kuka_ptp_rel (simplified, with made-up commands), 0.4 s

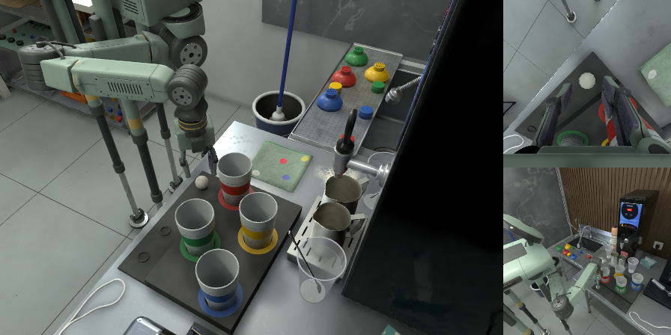R joints 109 100 -77 133 -74 93 -120, 481 -223 882, 0 0 -100, 58 81 0, 52. Torso joints 612. Base. Camera 980 -653 1578, -42 54 -73, 79 61 0

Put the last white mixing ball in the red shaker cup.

PTP_REL {A1 -0.10, A2 -2.14, A3 -4.78, A4 1.37, A5 -4.80, A6 -2.20, A7 0.56}
